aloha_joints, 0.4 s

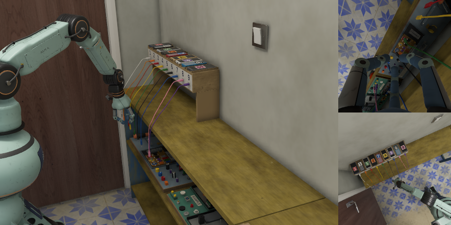R joints -33 61 79 -13 20 47, 514 360 723, 22 13 -97, 98 -6 21, 24, tips 0 -20 146, 17 10 147, -17 10 146. Torso joints 277. Base. Camera 1 -1342 1460, 37 85 -37, 91 -42 -5
[-0.577, 1.062, 1.372, -0.233, 0.345, 0.823, 0.17, 0.000, -0.020, 0.146, 0.017, 0.010, 0.147, -0.017, 0.010, 0.146, 0.277, 0.000, 0.000, 0.000]

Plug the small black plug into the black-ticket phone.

[-0.595, 1.070, 1.367, -0.380, 0.352, 0.679, 0.17, 0.000, -0.020, 0.146, 0.018, 0.010, 0.147, -0.018, 0.010, 0.146, 0.277, 0.000, 0.000, 0.000]
